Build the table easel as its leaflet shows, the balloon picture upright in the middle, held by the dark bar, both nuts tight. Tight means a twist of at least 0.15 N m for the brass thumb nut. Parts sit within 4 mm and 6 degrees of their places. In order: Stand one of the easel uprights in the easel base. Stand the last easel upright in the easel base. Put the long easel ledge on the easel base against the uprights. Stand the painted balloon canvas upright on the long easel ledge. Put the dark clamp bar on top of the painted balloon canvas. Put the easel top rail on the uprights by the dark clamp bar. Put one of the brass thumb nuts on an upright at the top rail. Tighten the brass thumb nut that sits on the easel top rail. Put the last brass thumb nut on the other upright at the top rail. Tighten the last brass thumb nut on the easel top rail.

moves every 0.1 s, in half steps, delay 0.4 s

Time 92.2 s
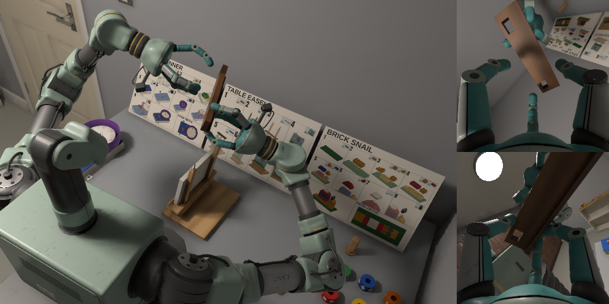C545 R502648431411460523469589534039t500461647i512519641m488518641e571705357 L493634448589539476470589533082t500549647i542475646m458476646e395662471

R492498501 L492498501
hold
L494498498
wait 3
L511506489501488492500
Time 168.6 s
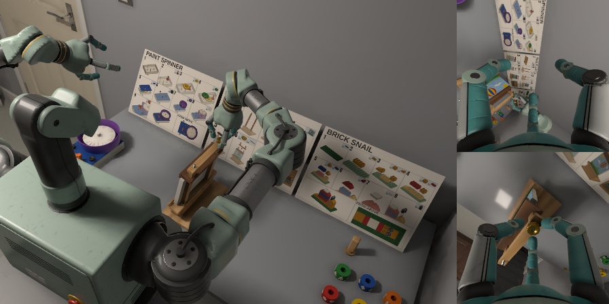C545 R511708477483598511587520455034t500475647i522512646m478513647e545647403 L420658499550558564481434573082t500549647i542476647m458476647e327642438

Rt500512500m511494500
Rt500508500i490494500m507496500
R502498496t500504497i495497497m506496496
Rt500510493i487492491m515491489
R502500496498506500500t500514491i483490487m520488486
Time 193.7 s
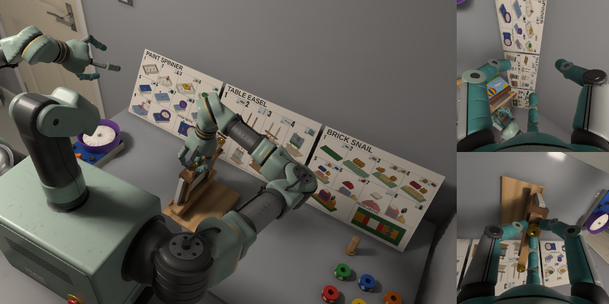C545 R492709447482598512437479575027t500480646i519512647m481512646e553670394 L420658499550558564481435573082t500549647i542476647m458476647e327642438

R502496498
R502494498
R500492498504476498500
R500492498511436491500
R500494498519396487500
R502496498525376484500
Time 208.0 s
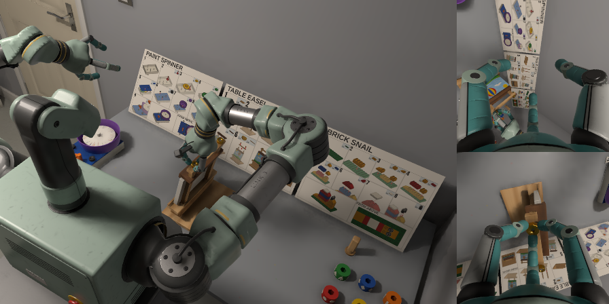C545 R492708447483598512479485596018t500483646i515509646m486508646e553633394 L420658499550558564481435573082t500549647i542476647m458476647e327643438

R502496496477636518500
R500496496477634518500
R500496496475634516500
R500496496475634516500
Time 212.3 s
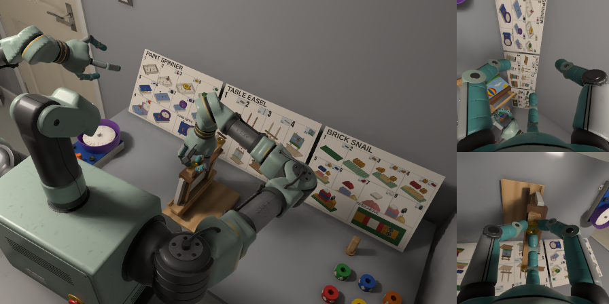C545 R492708447483598512445480581021t500481646i516509646m485509646e553669395 L420658499550558564481435573082t500549647i542476647m458476647e327642438

Rm497502501
Rm498501501
hold
R502496496504478498500
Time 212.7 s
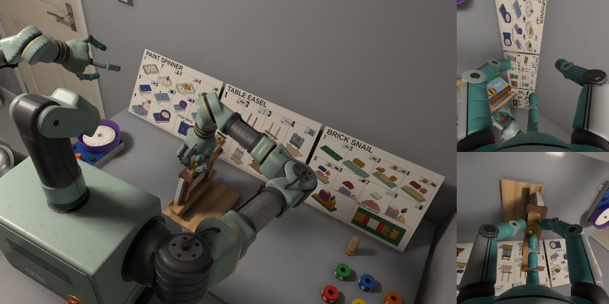C545 R492708447482598512445480581030t500476646i520511646m480511646e553669395 L420658499550558564481434573082t500549647i542476647m458476647e327642438

R502496496512436493500
R502496498519396487500
R502498498523374484500m500501500
R502498498525368484500
R502498496525366484500
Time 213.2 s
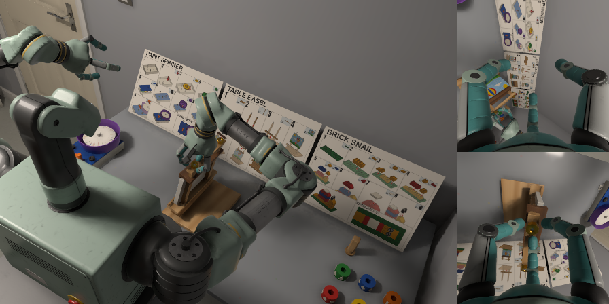C545 R491708447482598512441480578033t500476646i521512646m479512647e553668395 L420658499550558564481435573082t500549647i542476647m458476647e327642438

R500498496525366484500
R500496496525364484500
R500496496525366484500
R502496496525366482500
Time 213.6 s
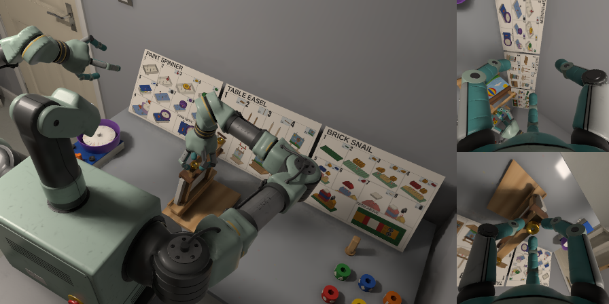C545 R492708447482598512404480518033t500476646i521512646m479513647e555661394 L420658499550558564481434573082t500549647i542476647m458476647e327642438

R502496496525366482500
R502498498525366482500
R502498498525364484500
R500498498525364484500
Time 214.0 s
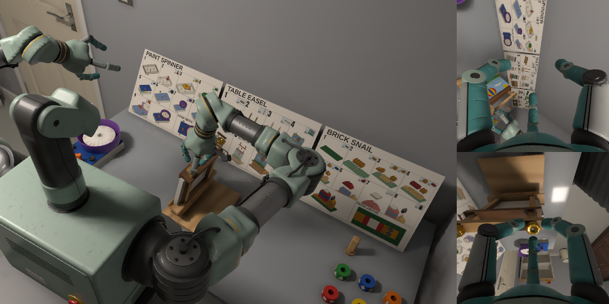C545 R492708447482598512418492443033t500476646i521512646m479513647e556655394 L420658499550558564481434573082t500549647i542476647m458476647e327642438

R502496496525364484500
R502496496525366484500
R502498496525366484500
R500498496525366484500
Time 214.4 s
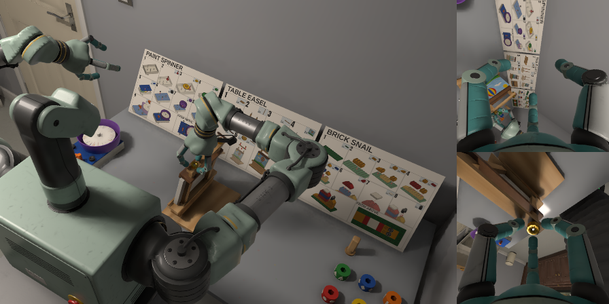C545 R492708447483598512472507404033t500476646i521512646m479513647e555650394 L420658499550558564481434573082t500549647i542476647m458476647e327642438

R500498496525366484500
R500496496525366482500
R500496498525366482500
R502498498525364482500
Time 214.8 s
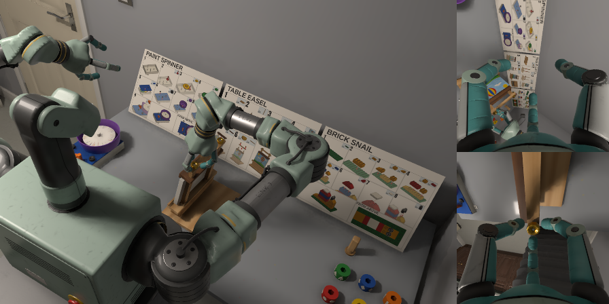C545 R492708447482598512557520420033t500476646i521512646m479513647e555644394 L420658499550558564481434573082t500549647i542476647m458476647e327642438

R502498496525364484500
R502498496525364484500
R500498496525366484500
R500498496525366484500
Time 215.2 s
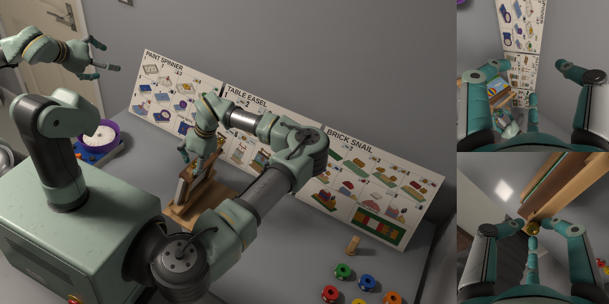C545 R492708447483598512597519486033t500476646i521512646m479513647e554640394 L420658499550558564481434573082t500549647i542476647m458476647e327642438

R500496498525366484500
R502498496525366482500
R502496498525366482500
R502498496525366482500
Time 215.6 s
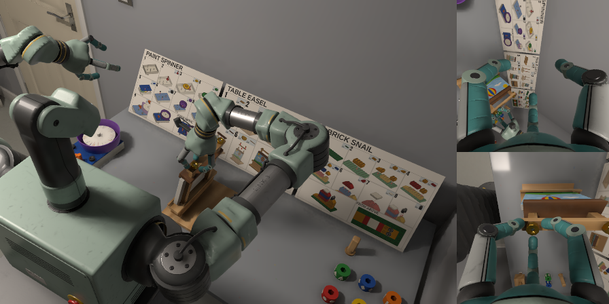C545 R492708447482598512579507560033t500476646i521512646m479513647e554636394 L420658499550558564481434573082t500549647i542476647m458476647e327642438

R500496496519388487500
R502498496513430491500
R502498496506468496500
hold
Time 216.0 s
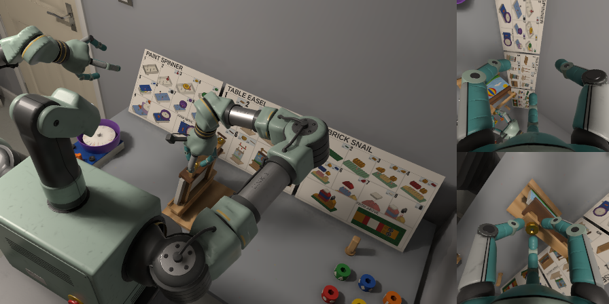C545 R492708447483598512514490598033t500476646i521512646m479513647e553633394 L420658499550558564481434573082t500549647i542476647m458476647e327642438

hold
R500496498
Rt500503501i498498501m504497500
R500496498500500502500t500511501i491494501m511493500
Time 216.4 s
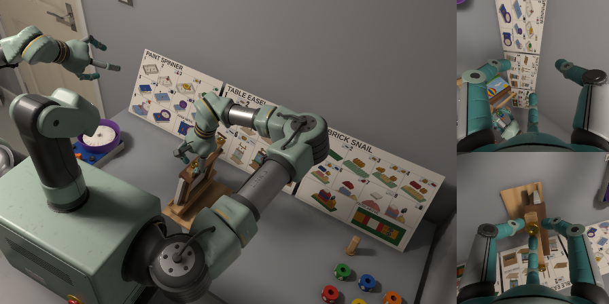C545 R492708447483598512473483595033t500476646i521512646m479513647e553632394 L420658499550558564481434573082t500549647i542476647m458476647e327642438

Rt500512500i490494500
Rt500504499i494497499m502498499
Rt500503497i496498497m505496496
Rt500508495i490495493m512493492
R500498498498508502500t500509495i491495494
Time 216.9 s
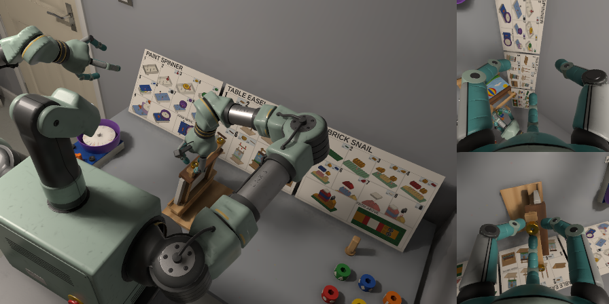C545 R492708447482598512473483595022t500481647i517510647m484510647e553633394 L420658499550558564481434573082t500549647i542476647m458476647e327642438

R500498496492544507500t500508496m511493494
R500498496485586511500
R502498496479618513500
R502496496475630516500
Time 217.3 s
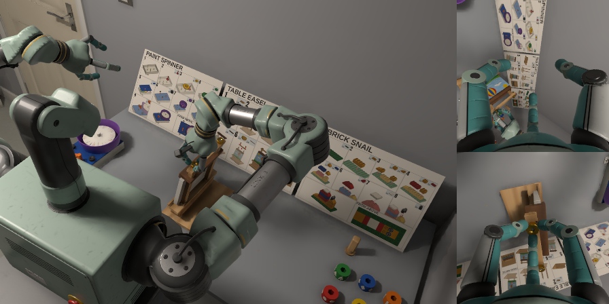C545 R492708447482598512473483595019t500482646i515509646m485509647e553633394 L420658499550558564481434573082t500549647i542476647m458476647e327642438

R502496496475634518500t500508496i489495494m512492493
R500496496475634518500t500510495i487494493m513491492
R500498496475634518500t500511494i485494492m514490491
R500496496475634516500t500511495
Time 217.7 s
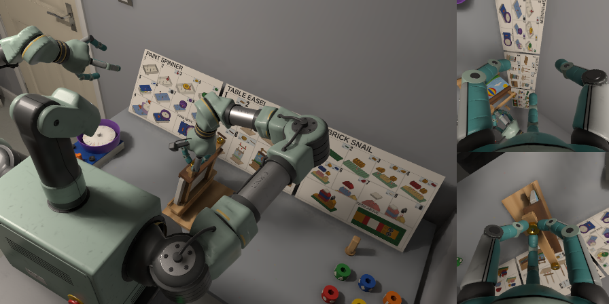C545 R492708447482598512520492598018t500483646i516508646m485509646e553635394 L420658499550558564481434573082t500549647i542476647m458476647e327642438

R502496496475634516500
R502496496475634516500e504532502
R500496496475634518500
R500498496475634518500
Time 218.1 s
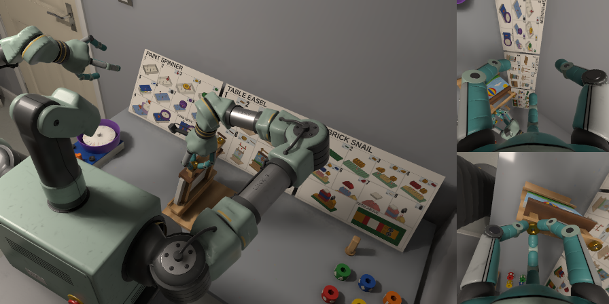C545 R492708447481597512582509556018t500483646i516508646m486509646e554638394 L420658499550558564481435573082t500549647i542476647m458476647e327642438

R500498496475636518500
R502498496475636516500
R502496496473634516500
R500496496473634516500
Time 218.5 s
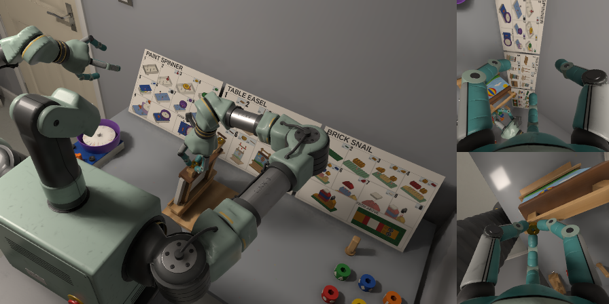C545 R492708447482598512598519491018t500483646i516508646m486508646e555641394 L420658499550558564481435573082t500549647i542476647m458476647e327643438

R500496496475634518500
R500498496475634516500
R502498496475634516500
R500496496475634516500
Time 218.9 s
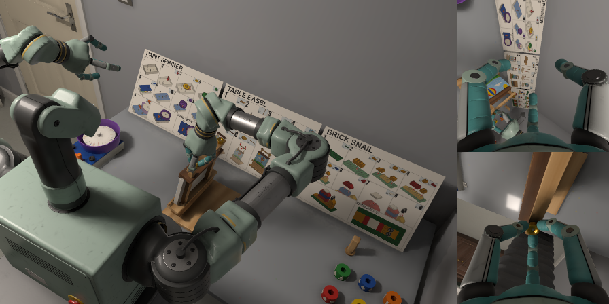C545 R492708447482598512552520417018t500483646i515508646m485508646e556647394 L420658499550558564481434573082t500549647i542476647m458476647e327643438

R500496496475634516500
R500498496475634518500i485495493m514490492
R500498496475634518500
R502498496475636518500
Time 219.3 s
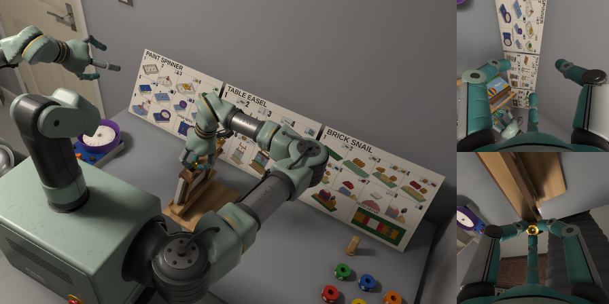C545 R492708447482598512477507403018t500483646i515508645m485508646e556652394 L420658499550558564481435573082t500549647i542476647m458476647e327643438

R502496496473636516500
R500496496473634516500
R500496496473634516500
R500496496475634516500
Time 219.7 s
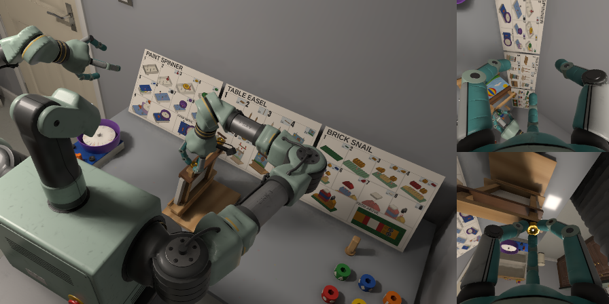C545 R492709447481597512416491447018t500483646i515508646m485508646e556658394 L420658499550558564481435573082t500549647i542476647m458476647e327643438

R500498496475634516500
R500498496477628516500
R502498496483592511500
Rm516492491
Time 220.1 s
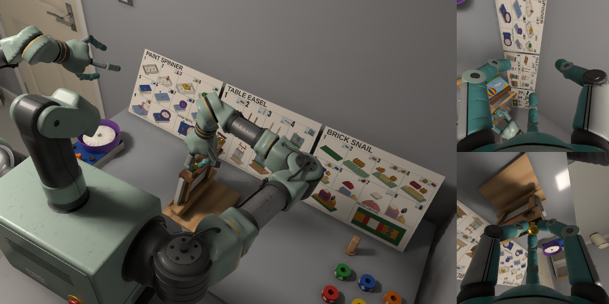C545 R492709447482598511405479523018t500483646i515508646m485508646e554664394 L420658499550558564481435573082t500549647i542476647m458476647e327643438

Rt500509496i489496495m513493493
Rt500507497i491497496m511494494
hold
hold
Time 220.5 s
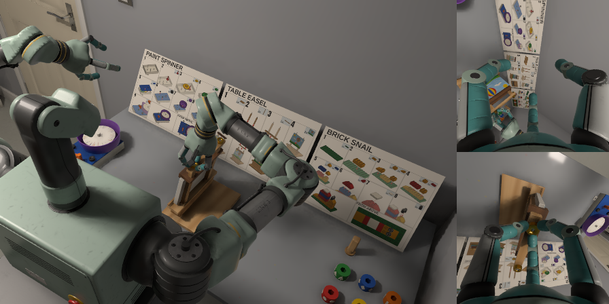C545 R492709447482598512441480578018t500483646i515509646m485508646e553669395 L420658499550558564481434573082t500549647i542476647m458476647e327643438

Rt500503499i495498498m506497498
Rt500501500i499500500m501500500
Rt500499500i501501500m499501500
Rt500497500i502501500m498501500
Rt500496499i503502499m497501499
Rt500495500i504503500m495502500
Rt500495500
hold
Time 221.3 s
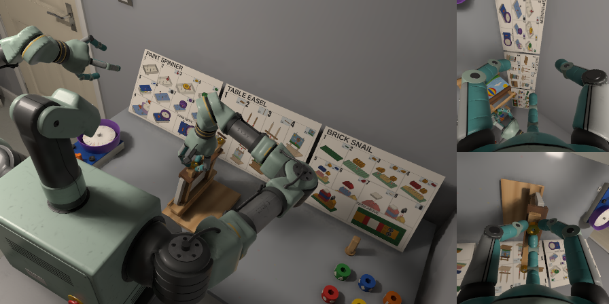C545 R492708447482598512444480580022t500482646i517510646m483510646e553668395 L420658499550558564481434573082t500549647i542476647m458476647e327643438

R500496496m499501500
hold
R500494496506478498500
R500494498514436493500i501500500
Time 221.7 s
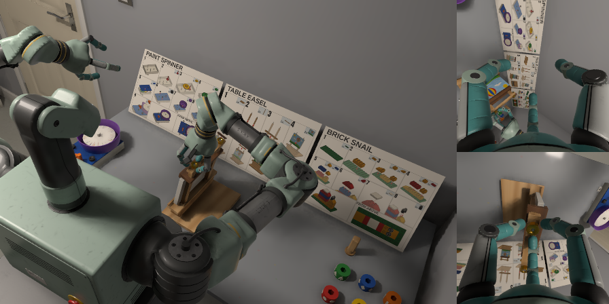C545 R492709447482598512444480580032t500476646i521512646m479512646e553669395 L420658499550558564481435573082t500549647i542476647m458476647e327643438

R502496498521394489500
R502496498525370484500
R502498496527364482500
R502496496527362482500
R502498496527362484500
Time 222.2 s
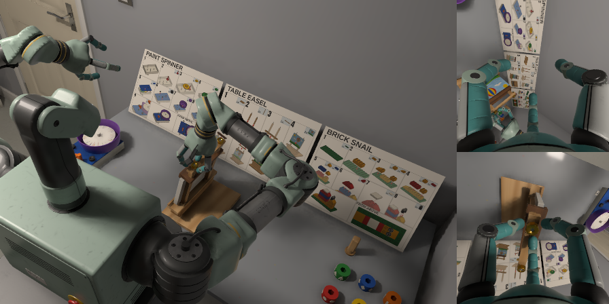C545 R491708447482598512429478567033t500475646i521512646m479512646e554666394 L420658499550558564481434573082t500549647i542476647m458476647e327643438

R502498496525362484500
R500498498527364484500
R500496498527364482500
R500496496527362482500
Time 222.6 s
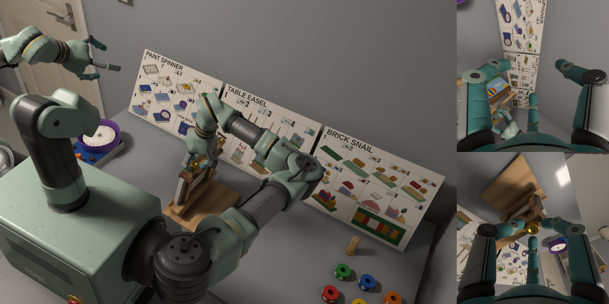C545 R492708447482598512402481504033t500475646i522512646m479512646e555661394 L420658499550558564481434573082t500549647i542476647m458476647e327643438

R502496496527362482500
R502498496527362484500
R502498496527362484500
R502498496527362484500
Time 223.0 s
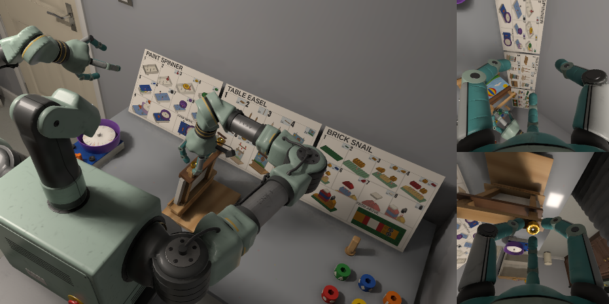C545 R491708447481598512428495431033t500475646i522512646m479512646e556655394 L420658499550558564481434573082t500549647i542476647m458476647e327643438

R500496496527362482500
R500496498527362482500
R500498498527362482500
R502498498525362484500
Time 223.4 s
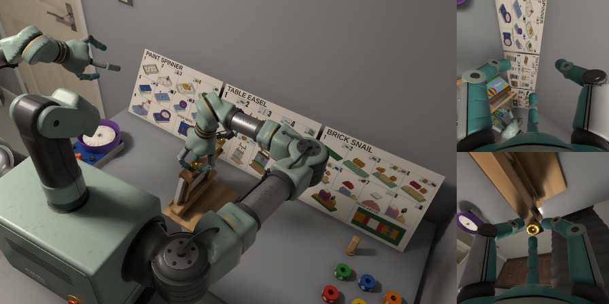C545 R492708447481597512509514401033t500475646i522512646m479512646e556648394 L420658499550558564481434573082t500549647i542476647m458476647e327643438

R502498496525362484500
R502496496521386487500
R500496496513428491500
hold
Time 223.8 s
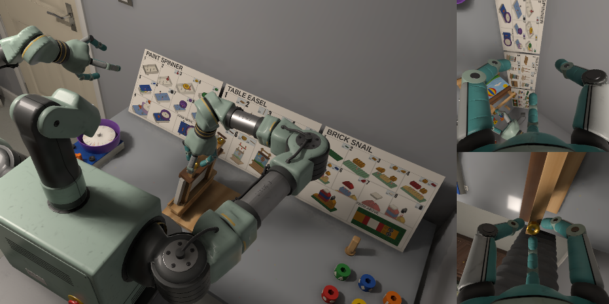C545 R491708447482598512578522441033t500475646i522512646m479512646e555643394 L420658499550558564481434573082t500549647i542476647m458476647e327643438

hold
hold
R502498496
hold
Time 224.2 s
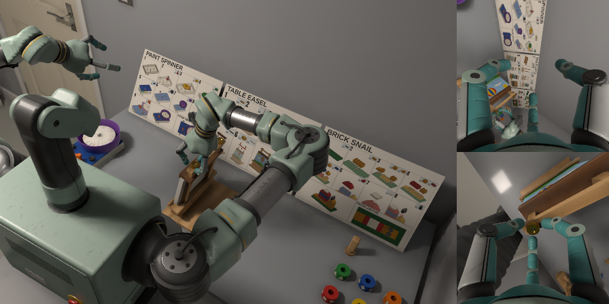C545 R492708447482598512598519497033t500475646i522512646m479512646e555640394 L420658499550558564481434573082t500549647i542476647m458476647e327643438

hold
hold
R502500496
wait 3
R500496496502500500500t500503500i497499500m503498500
Rt500511500i491495500m510494500
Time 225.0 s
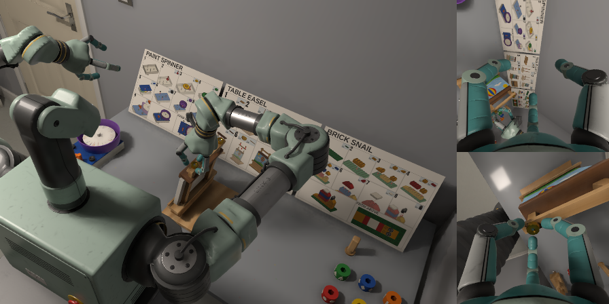C545 R492708447482598511598519499033t500475646i522512646m479512646e555640394 L420658499550558564481434573082t500549647i542476647m458476647e327643438

Ri491495500
Rt500510500i490494500m509495500
Rt500502498i496497497m505498497
R502498498500506502500t500508494i487492491m513493491
R502500498492540505500t500515490i480488485m520488485
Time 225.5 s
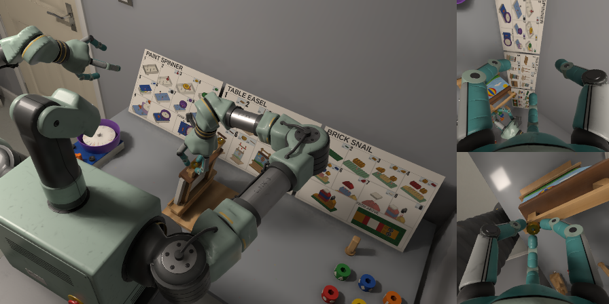C545 R492708447482598512598519499020t500482647i516510647m484509647e555640394 L420658499550558564481434573082t500549647i542476647m458476647e327643438

R500498498487578511500
R500496496481610513500i481490488m518489488
R500496496479620515500
R502496496477624516500i481489488
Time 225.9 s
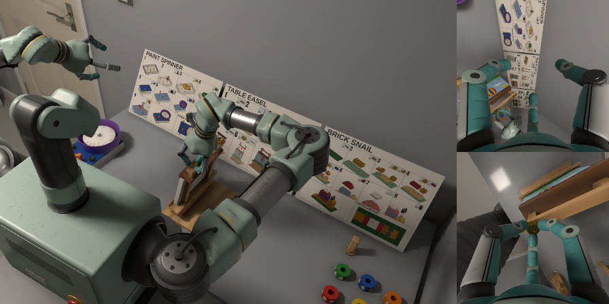C545 R492708447482598512598519494018t500483646i515508646m486508646e555641394 L420658499550558564481435573082t500549647i542476647m458476647e327643438

R502496496477624516500
R502496496477624516500
R502496496477624516500
R502496496477624516500
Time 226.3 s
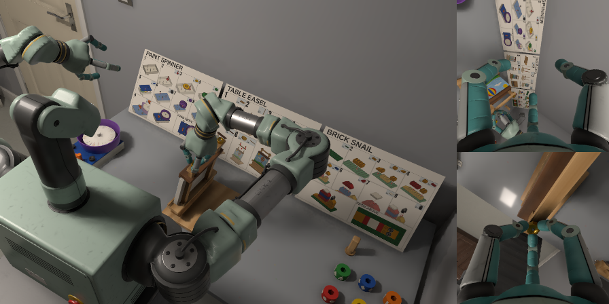C545 R492708447482597513572522434017t500483645i515509646m486507645e555644394 L420658499550558564481435573082t500549647i542476647m458476647e327643438

R502496496477622516500
R500496496479610515500
R500496496483596513500
R500496496485586511500
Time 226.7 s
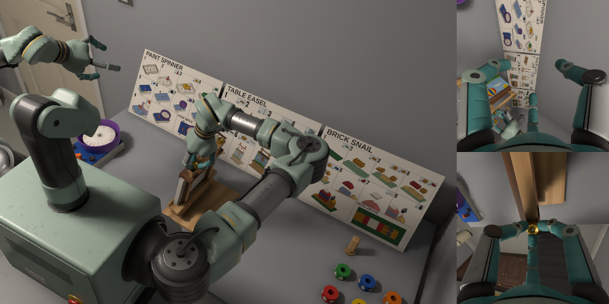C545 R492708447482598513509514401017t500483645i515509646m486507645e556648394 L420658499550558564481435573082t500549647i542476647m458476647e327643438

R500496496485582511500
R500496496485580511500
R502496496485580511500
R502496496485580511500e496528502
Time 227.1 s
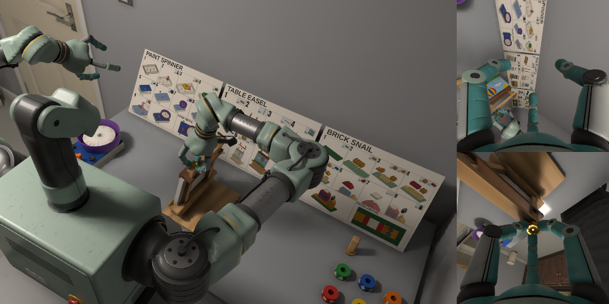C545 R492708447482598513451502413017t500483645i515509646m486507645e556652394 L420658499550558564481435573082t500549647i542476647m458476647e327643438

R502496494485580511500
R500496494485580511500
R500496494485580509500
R500496496485580509500m516488489
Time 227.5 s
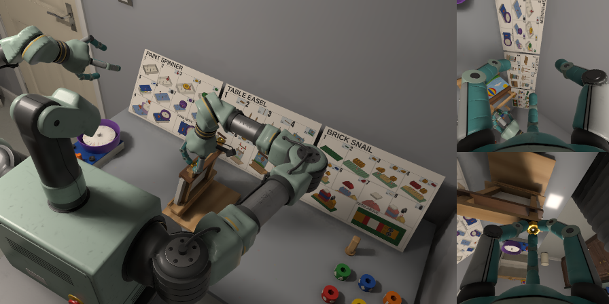C545 R492708447482598512417491444017t500483645i515508646m487508645e556655394 L420658499550558564481435573082t500549647i542476647m458476647e327643438

R500496496487576509500
R500496496490556507500i480493489m514485489
hold
Ri479495489m513483489
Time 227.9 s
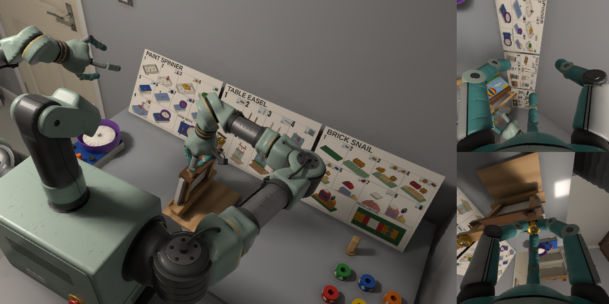C545 R492709447482598512402483488017t500483645i516505645m488510645e555660394 L420658499550558564481435573082t500549647i542476647m458476647e327643438

hold
Ri479497489m513482489
hold
hold
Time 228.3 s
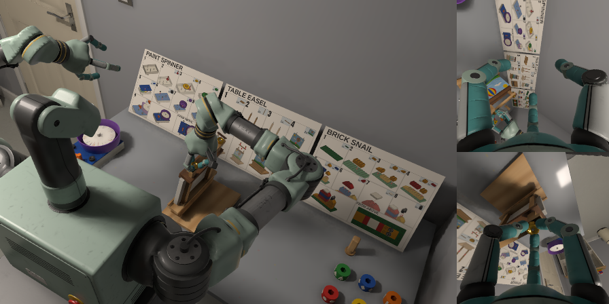C545 R492709447482598513403481513017t500483645i516504645m488511645e555662394 L420658499550558564481434573082t500549647i542476647m458476647e327643438

hold
R500494496i479497489m514482488
hold
hold
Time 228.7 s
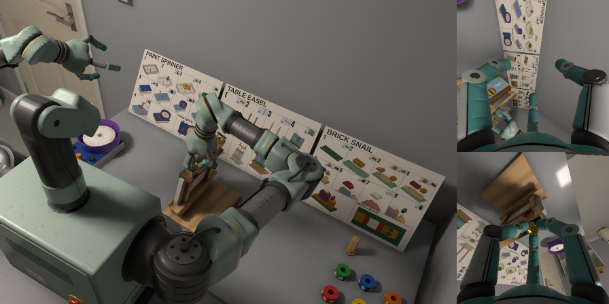C545 R492709447482598513403481513017t500483645i516505645m486509646e555662394 L420658499550558564481434573082t500549647i542476647m458476647e327643438

R502494496496520504500
R502494496492538507500i479496489m519490489
R502494496490552507500i479495489m520492489
R500494496490554507500
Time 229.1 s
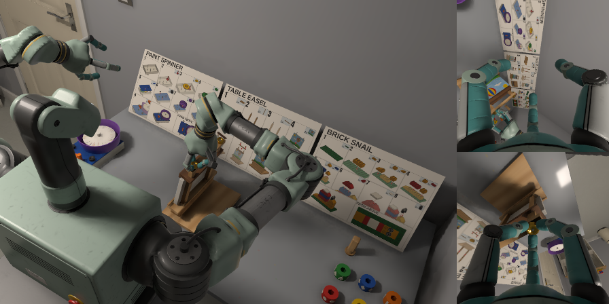C545 R491708447482598513403481512017t500484645i515507645m483503645e555661394 L420658499550558564481435573082t500549647i542476647m458476647e327643438

R500496496494538504500
R500496496496522502500
Rt500512494i476497488m519489488
hold
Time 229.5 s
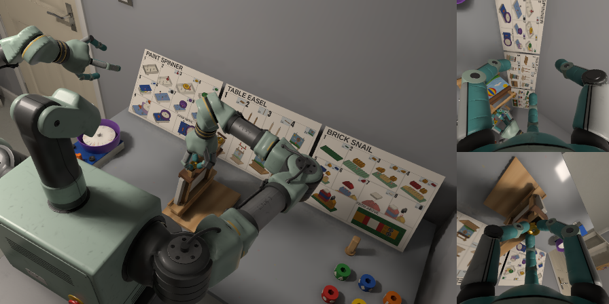C545 R492708447482598513409478536017t500485644i516507645m484505645e554663394 L420658499550558564481435573082t500549647i542476647m458476647e327643438

hold
R500496496498514502500i475498487m520489488
R500496496496526504500
R500496496494536504500
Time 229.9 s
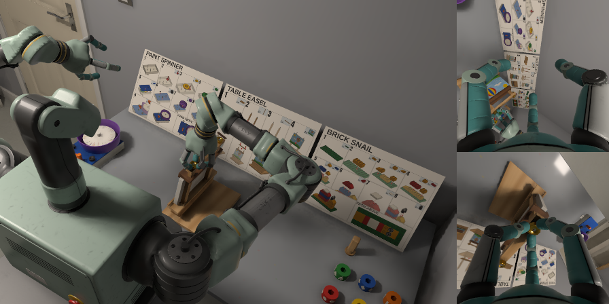C545 R492708447482598512413478544017t500486644i517506646m484506646e554664394 L420658499550558564481434573082t500549647i542476647m458476647e327643438

R500496496492536505500i475499487
R500496496494526504500
Rt500510495i474500487m521488487
Rm522492487
Rt500506497i475498487m524494487
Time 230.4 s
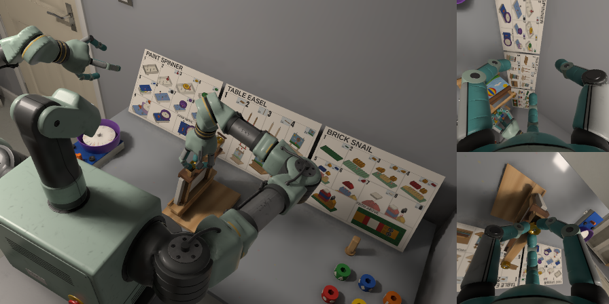C545 R492708447482598513420478556017t500486644i517506646m484507646e554665394 L420658499550558564481434573082t500549647i542476647m458476647e327643438

hold
hold
Rt500503498i488497494m513497494
Rt500501500i499500500m500499500
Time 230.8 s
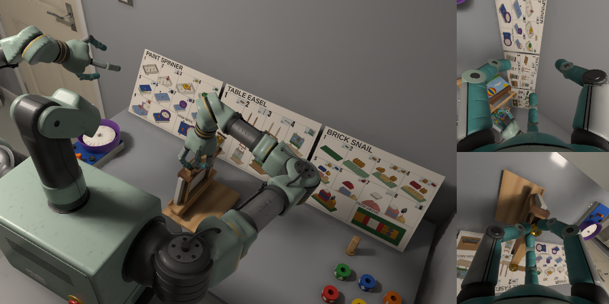C545 R491708447481597512425478563015t500489643i516508646m483504645e554666394 L420658499550558564481434573082t500549647i542476647m458476647e327643438

Rt500499500i501501500m499501500
Rt500498500i501502500m497501500
Rt500497500i502503500m497502500
Rt500494500i503504500m496505500
Rt500492501i504504500m497506500
Rt500491502i502502501m498506501
Rt500492502
